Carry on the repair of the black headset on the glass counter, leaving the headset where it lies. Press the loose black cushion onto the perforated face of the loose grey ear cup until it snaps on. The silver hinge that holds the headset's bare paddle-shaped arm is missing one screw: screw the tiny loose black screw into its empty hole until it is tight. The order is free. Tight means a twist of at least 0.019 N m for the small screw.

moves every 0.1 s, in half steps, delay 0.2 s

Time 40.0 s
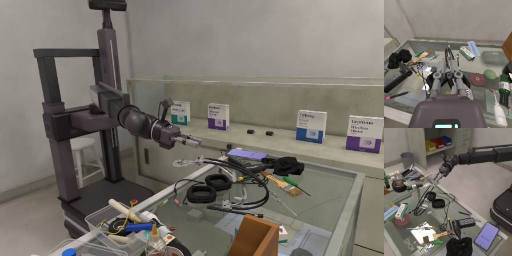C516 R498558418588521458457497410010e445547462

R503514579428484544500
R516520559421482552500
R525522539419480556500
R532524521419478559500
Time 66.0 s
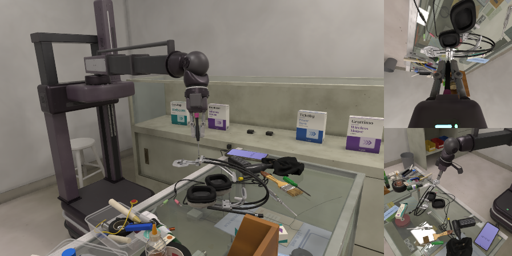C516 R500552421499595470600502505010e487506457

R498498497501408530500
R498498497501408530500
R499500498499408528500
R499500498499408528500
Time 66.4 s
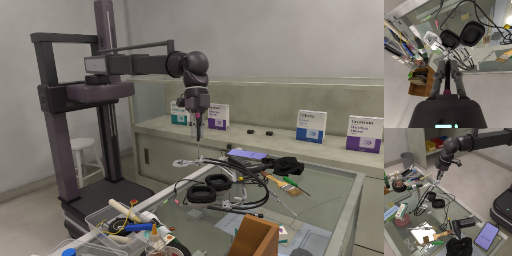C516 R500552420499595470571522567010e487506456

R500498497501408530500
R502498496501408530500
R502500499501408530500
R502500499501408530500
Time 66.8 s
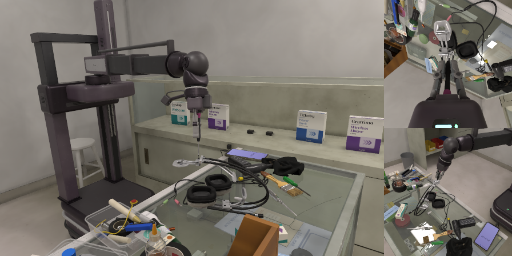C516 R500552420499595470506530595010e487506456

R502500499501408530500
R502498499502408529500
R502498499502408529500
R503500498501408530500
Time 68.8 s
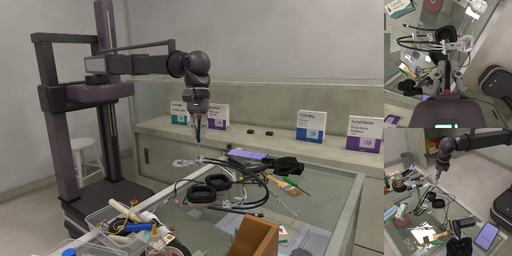C516 R501553419499597475408509539010e488506452

R499502498501596476500
R500502500500596477500
R499502498500596477500
R500502500501596476500
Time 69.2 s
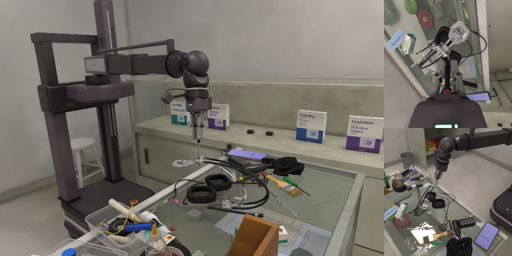C516 R500553419499597476459522589010e488506452

R500502500501596476500
R500502500501596479500
R502502499501596479500
R503502500500596477500
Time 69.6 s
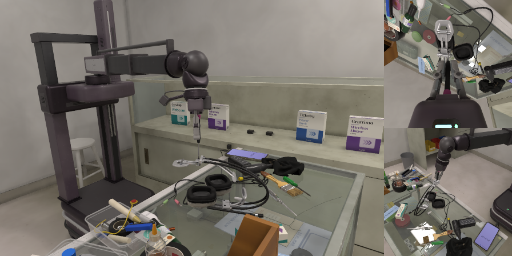C516 R500553419499597477530522593010e487506451

R503502500500596477500
R503502500501596479500
R503502500503596478500
R503502500500596477500
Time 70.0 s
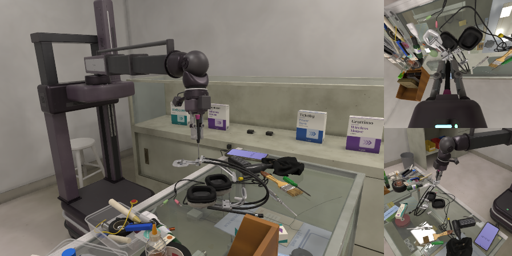C516 R500553419499598478586512550010e487506451

R504502499501596479500
R504502499501596479500
R504502499501596479500
R504502499500598480500
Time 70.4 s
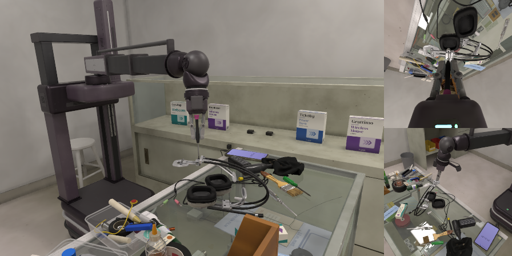C516 R500553419500598479598496482010e488506451

R504502499500598480500
R503502498498596478500
R503500498498596478500
R503500498498596478500
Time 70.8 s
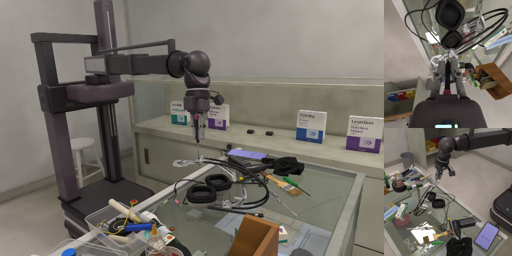C516 R501553419500598478561483422010e488506451

R502500496500596480500
R502500496498596478500
R502500496498594478500
R502502496498594478500
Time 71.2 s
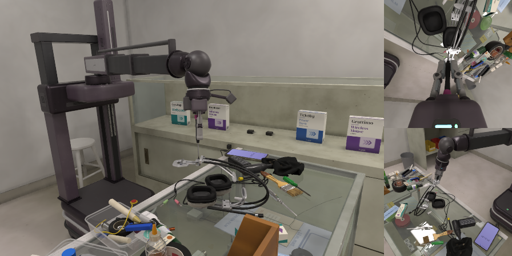C516 R501553419499598478492478403010e489506451

R500502497498592478500
R502500499499564486500
hold
R500502497500504500500
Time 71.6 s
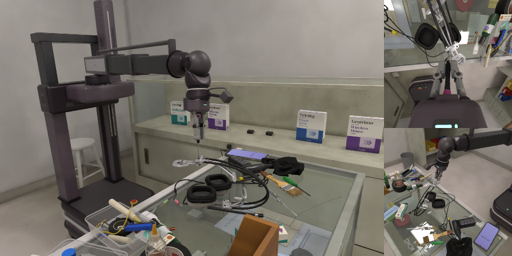C516 R501553419499597477434482427010e489506451

hold
R502500499
hold
R501498504491496502500
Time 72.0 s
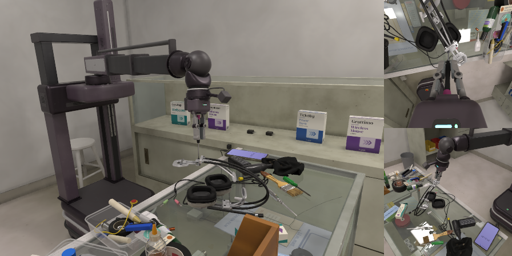C516 R501553419499597477433482428010e489506451

R500492510481492502500
R500492510485466510500
R499496506495434519500
R501500502500418526500
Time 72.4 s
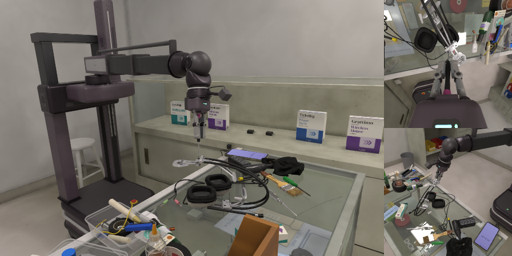C516 R501552420499595469442474423010e489506456

R501500502501416527500
R500500503502416529500
R497500502504414528500
R498500501504414528500
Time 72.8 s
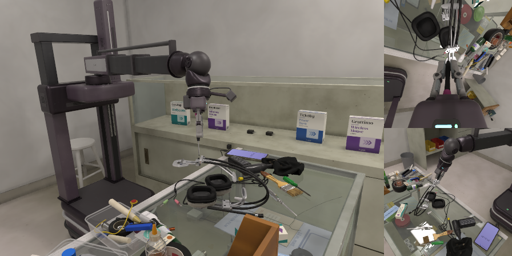C516 R501552421499595468504469405010e489506457

R498500501501414527500
R498500501501414527500
R497500500501416527500
R497500500501444517500
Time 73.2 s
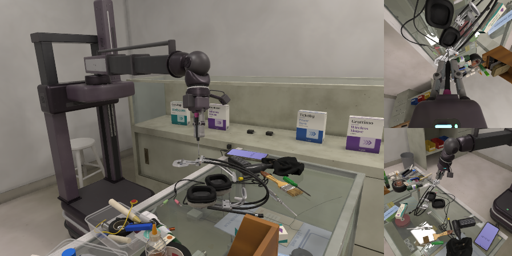C516 R501552421499595469566477428010e488506457

R498500501501478507500
hold
hold
hold
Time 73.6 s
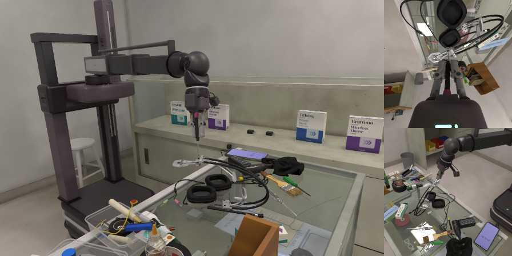C516 R501552421499595470583484447010e488506457

hold
hold
hold
hold
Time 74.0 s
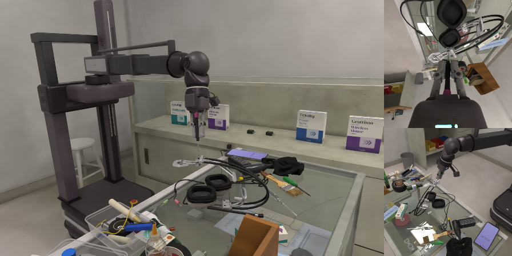C516 R501552421499595470583484447010e488506457

R499500498501462512500
R499500498503424523500
R498500497504410528500
R498500497504408528500
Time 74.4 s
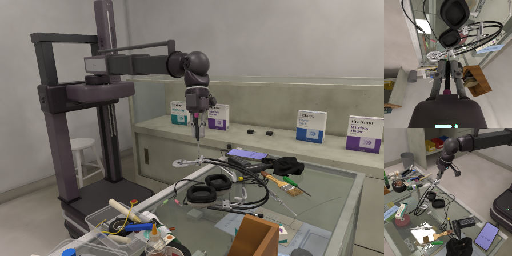C516 R501552421500595470596492472010e488506456

R497500500502408529500
R497500500501408527500
R499500498501408527500
R498500497499408528500
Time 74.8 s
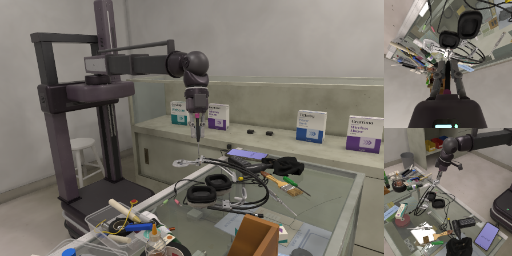C516 R500552420499596472591512539010e487506455

R498500497499408528500
R499500498499408528500
R500500497499408528500
R502500499501406527500
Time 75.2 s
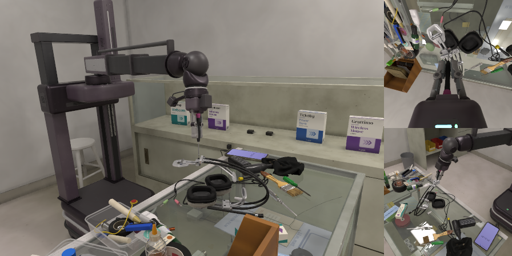C516 R500552420499596471542527587010e487506455

R502498499502406529500
R502498499501408530500
R503500498499408528500
R503500498501408527500
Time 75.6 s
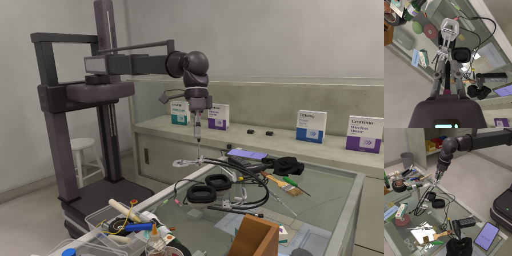C516 R500552419499596471470528591010e488506455

R502500499502408529500
R502500499501408530500
R503500500501408527500
R503500500501408527500
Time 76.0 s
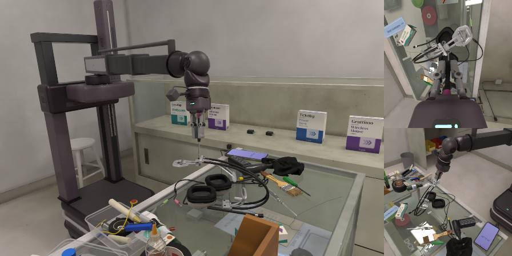C516 R501552419498596470414514550010e488506455

R503500500502406529500
R503500500502406529500
R503500500503414526500
R502502499506448513500
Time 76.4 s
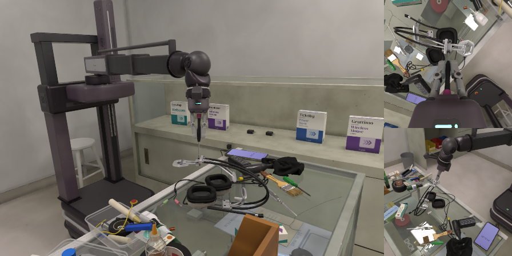C516 R501552419499596471402493483010e489506454

R500504497508484504500
R499504493508500501500
R501502494506508498500
R499502498503540490500
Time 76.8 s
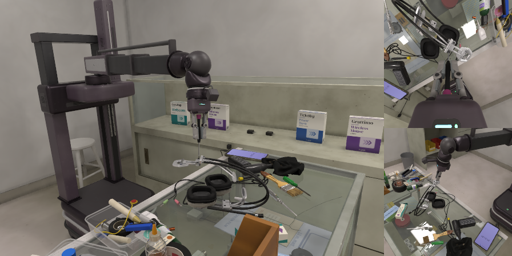C516 R501553418499597475409489461010e489506452

R499502498501574482500
R498502497498592478500
R498500497500596477500
R498502497500596477500
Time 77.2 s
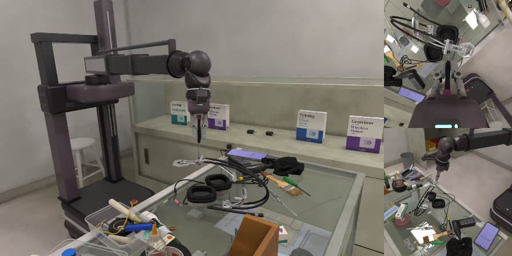C516 R501553418499597477400500505010e488506451

R499502498500596477500
R499502498500598477500
R499502498500598477500
R499502498500596477500
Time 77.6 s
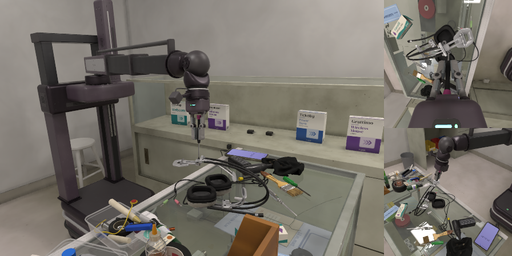C516 R500553418499597477429515569010e488506450

R502502499501596479500
R502502499501598479500
R502502499501598479500
R500502500501596479500
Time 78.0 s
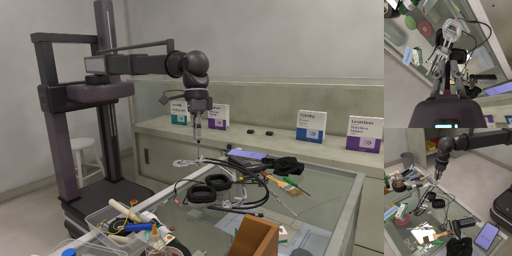C516 R500553418499598478494522597010e488506450

R503502500501596479500
R503502500501596479500
R503502500501596479500
R503502500501596479500
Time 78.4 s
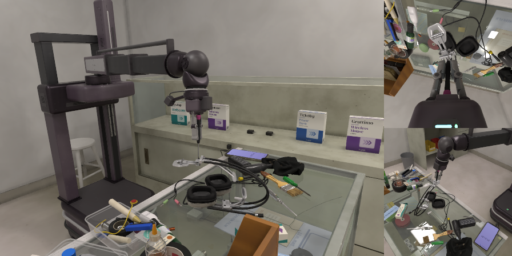C516 R500553419499598479562517576010e487506450

R504502499500598480500
R504502499500598480500
R506502501500596480500
R504502499500596480500
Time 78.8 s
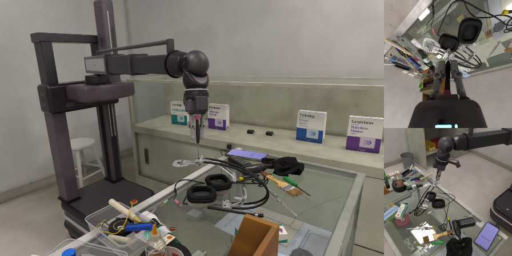C516 R500553419499598480599504516010e487506450

R506502498500596480500
R506502498500596480500
R506502498500596480500
R506502498498598478500
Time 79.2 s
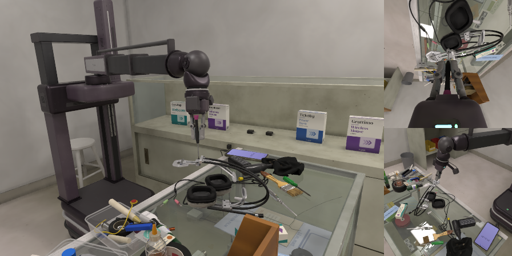C516 R501553419499598480585490448010e488506450

R505502496498598478500
R505502496498596478500
R505502496498596481500
R505500496498596481500
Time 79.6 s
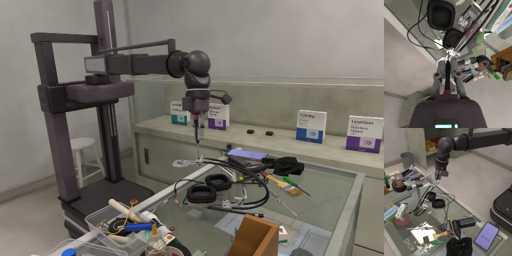C516 R501553419500598480528481406010e488506450

R503500495498596478500
R502500496498596478500
R502500496497594480500
R500500497497566487500
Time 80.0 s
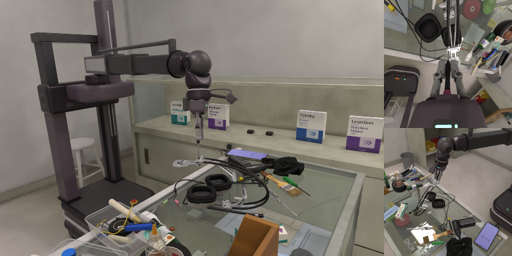C516 R501553418500598480457481412010e489506450

hold
hold
hold
R501496507488498501500
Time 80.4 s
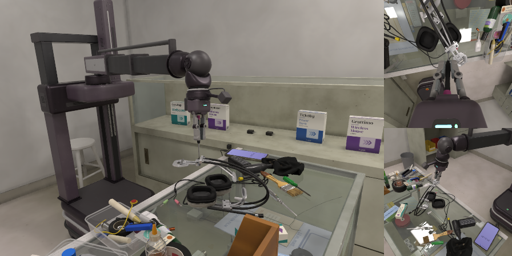C516 R501553418499598479433484428010e489506450

R501492512480490503500
R501492512486460511500
R499498506496430521500
R500502500500416526500
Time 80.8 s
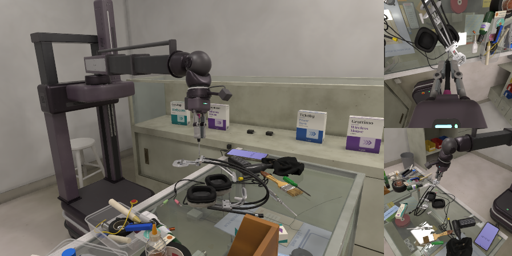C516 R502552420499595470444474421010e489506456

R500500500501414527500
R498500501503414526500
R498500501503414526500
R498500501503414526500
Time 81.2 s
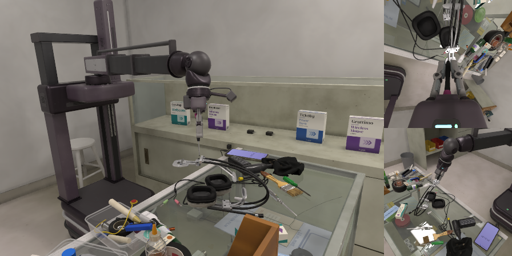C516 R502552420500595470507470405010e488506456

R497500502501414527500
R497500502501414527500
R498500501501420524500
R500500500502450516500
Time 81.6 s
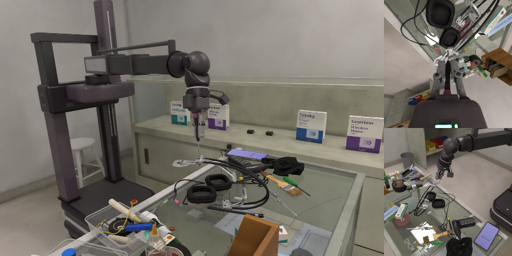C516 R501552421500596470568479430010e488506456

hold
hold
R500498500500500500500
hold
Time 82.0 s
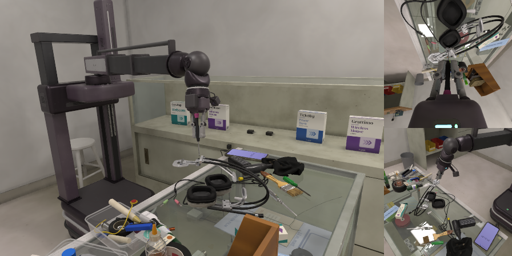C516 R501552421499596471583484446010e488506456

R500500500
hold
hold
hold
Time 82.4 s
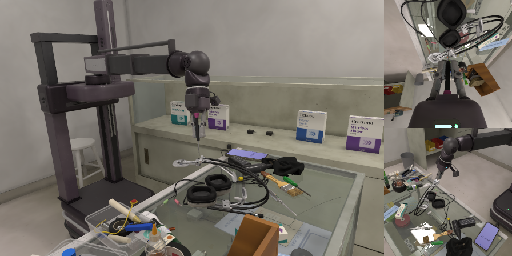C516 R501552421499596471583484447010e488506456

hold
R497500500500462510500
R496502498502424522500
R496502498501408527500
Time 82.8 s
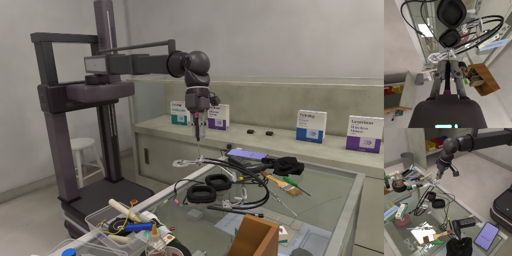C516 R501552421500596471589487456010e488506456

R499500498501408527500
R499500498501408527500
R499500498501408527500
R499500498501408527500
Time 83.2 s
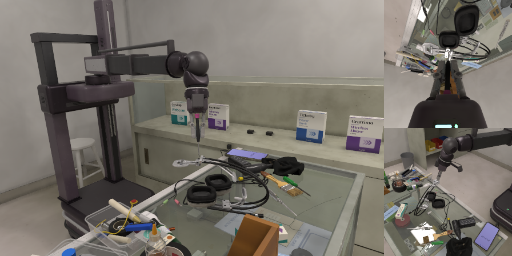C516 R500553420500596472597507523010e487506455

R499500498499408528500
R499498498499408528500
R500500500501408527500
R502500499501406527500
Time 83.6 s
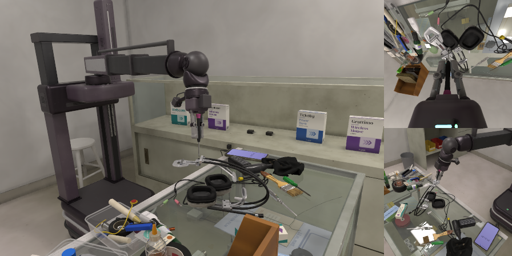C516 R500553420499596472557524578010e487506455

R500498497501406527500
R500498497499408528500
R502500499499408528500
R502500499501408527500
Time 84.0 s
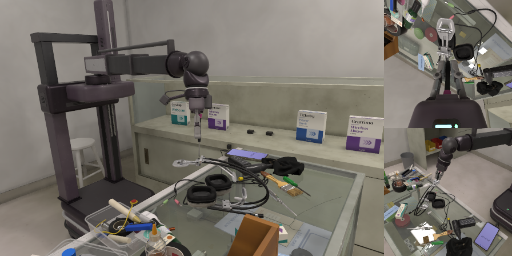C516 R500552419499596472488528595010e487506454

R502500499501408527500
R502500499501408527500
R503500500502406529500
R503500500502406529500
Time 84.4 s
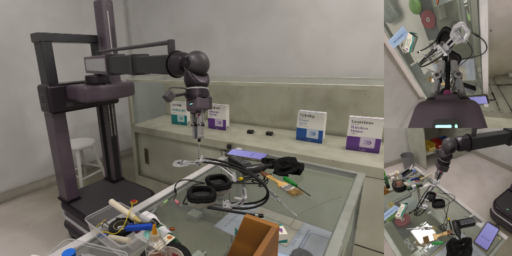C516 R501552419499596471426518564010e488506454

R503500500501408527500
R501500502503408526500
R501500502503408526500
R502500499503414523500
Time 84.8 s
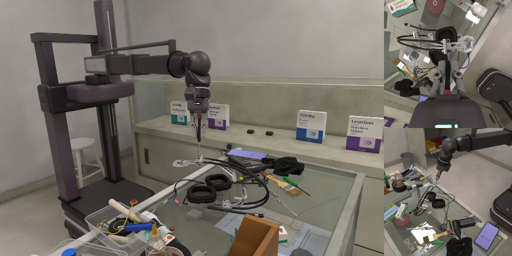C516 R501553419499596472400499501010e488506454

R500502497504446515500
R499504496507482505500
R501504494508500501500
R501502494508508497500
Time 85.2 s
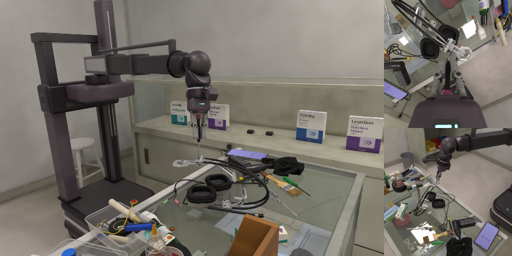C516 R501553419499597475409489461010e489506452

R500500497503538490500
R499500498500572484500
R500500500500590480500
R499500498500592480500
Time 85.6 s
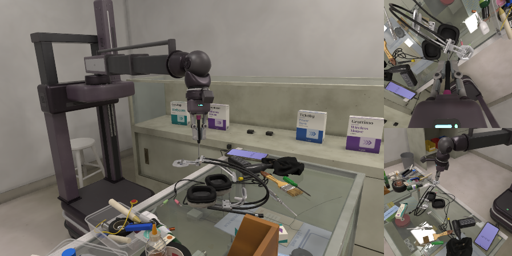C516 R501553418499598478401496487010e489506450

R497502500500590480500
R497502500500592480500
R497500500500592480500
R499500498500592480500
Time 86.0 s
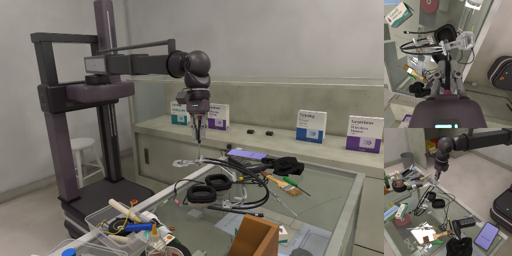C516 R501553418499598478416511553010e488506450

R499502498500592480500
R498502501500592480500
R500502500500592480500
R500502500502592480500
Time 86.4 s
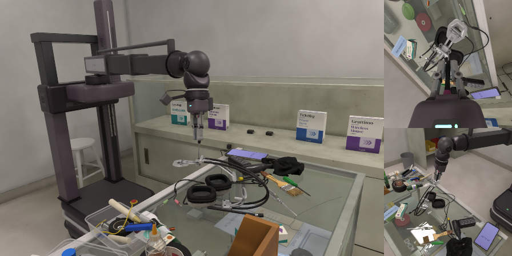C516 R500553418499598478471520594010e488506450

R500502500502590480500
R502502499500592480500
R503502500500592480500
R503502500501592479500
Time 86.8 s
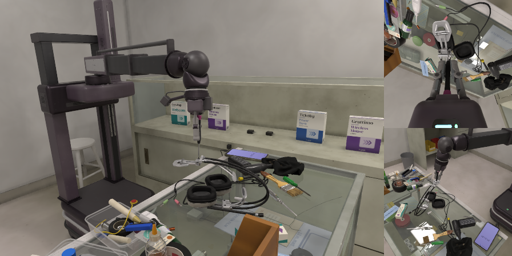C516 R500553418499598479540519590010e487506450

R503502500502592480500
R503500500501592482500
R504500499501592482500
R504502499500592480500
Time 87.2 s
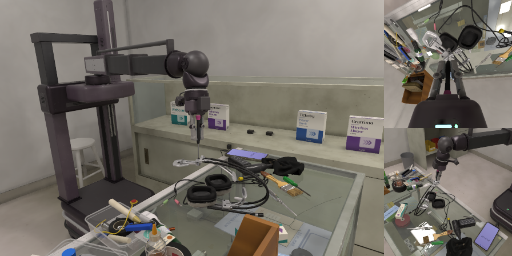C516 R500553419499598481590509543010e488506450

R504502499500590480500
R504500499500592480500
R504500499501592482500
R504500499499590483500
